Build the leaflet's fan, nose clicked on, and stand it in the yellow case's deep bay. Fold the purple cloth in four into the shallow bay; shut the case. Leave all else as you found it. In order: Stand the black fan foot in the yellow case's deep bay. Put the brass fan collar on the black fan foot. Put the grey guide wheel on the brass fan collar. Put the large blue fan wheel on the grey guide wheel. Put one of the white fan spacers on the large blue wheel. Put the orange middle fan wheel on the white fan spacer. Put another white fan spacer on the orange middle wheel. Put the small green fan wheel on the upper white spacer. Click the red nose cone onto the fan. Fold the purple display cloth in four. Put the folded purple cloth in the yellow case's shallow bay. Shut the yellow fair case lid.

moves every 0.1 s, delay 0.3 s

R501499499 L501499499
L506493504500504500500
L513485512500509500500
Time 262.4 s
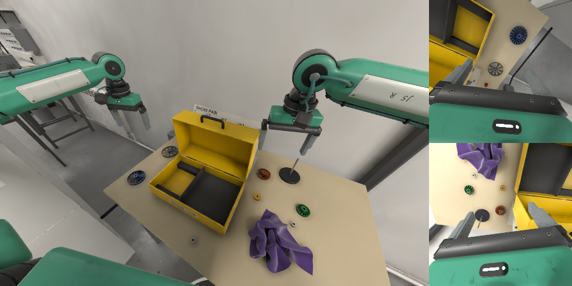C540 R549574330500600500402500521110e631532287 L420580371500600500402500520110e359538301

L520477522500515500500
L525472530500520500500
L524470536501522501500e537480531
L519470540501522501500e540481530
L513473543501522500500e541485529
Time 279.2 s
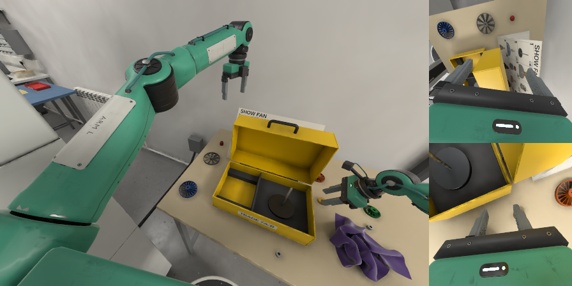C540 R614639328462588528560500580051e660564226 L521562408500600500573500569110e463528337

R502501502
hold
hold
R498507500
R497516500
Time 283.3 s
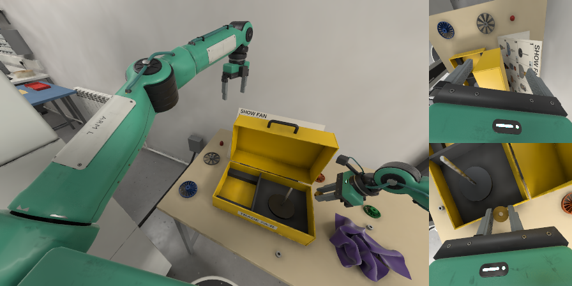C540 R596625323463588529560499580031e660561226 L521562408500600500573500569110e463528337

R475481493
R486490496
R495497498
hold
hold
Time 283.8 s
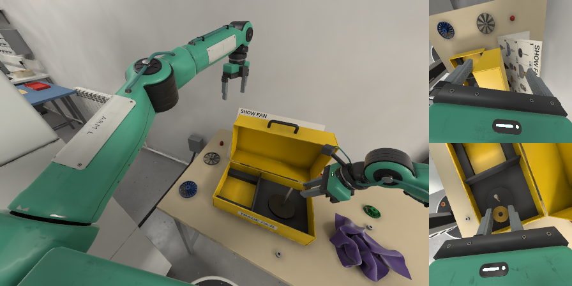C540 R576611319463588529560499580031e660559235 L521562408500600500573500569110e463528337

R490500506
R482501512
R482503512
R488505508e496499517
R493506502e497500510
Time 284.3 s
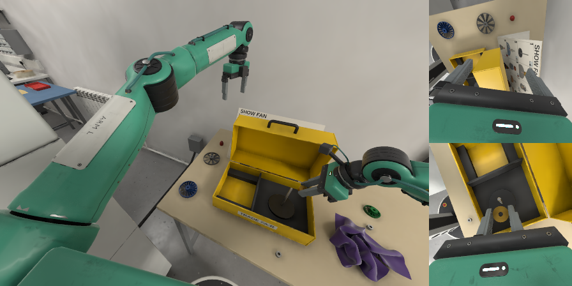C540 R573611320462588528560500580031e659559238 L521562408500600500573500569110e463528337

R496507499e498502505
R498508499e500503502
R499506499
R499503499
hold
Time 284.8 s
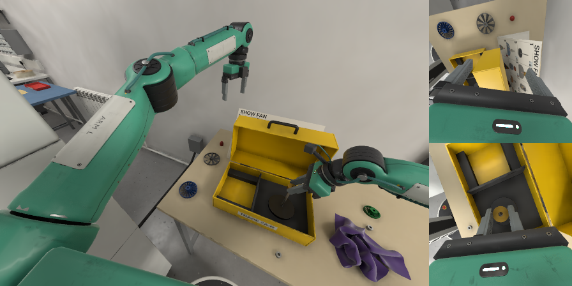C540 R568615324463588528560500580031e657559246 L521562407500600500573500569110e463528337

hold
R499510499
R499522500
R499530500
R499533500
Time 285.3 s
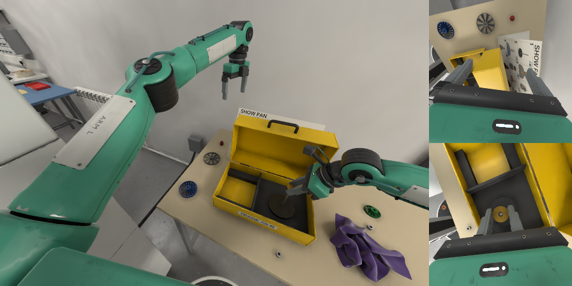C540 R568616324463588528560500580031e657559246 L521562407500600500573500569110e463528337

R499535499
R499534499e497510507
R499530499
R499524499
R499517499
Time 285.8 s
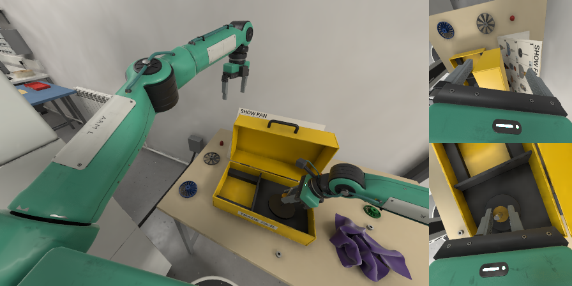C540 R568633324463588528560500580031e657566248 L521562407500600500573500569110e463528337

R499511499
hold
R499503499
hold
hold
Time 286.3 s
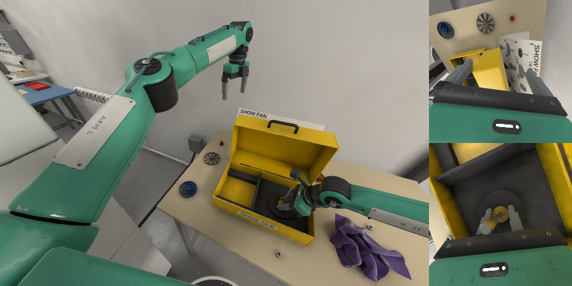C540 R568645324462588528560500580031e656570250 L521562407500600500573500569110e463528337

R499503499500500500515
hold
hold
hold
R499501497
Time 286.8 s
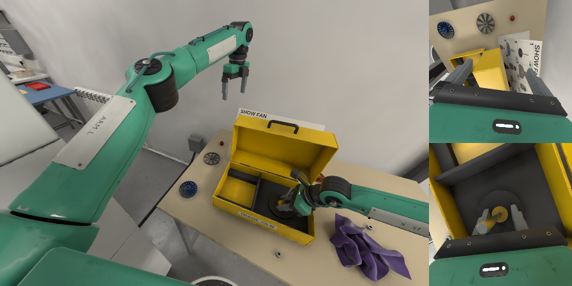C540 R568645324462588529560500580045e656570249 L521562408500600500573500569110e463528337

R502491494
R505478492500500499506
R499466499500502500500
R488462508500503500508
R475468518500505500500e490489532
R464477525499506500508
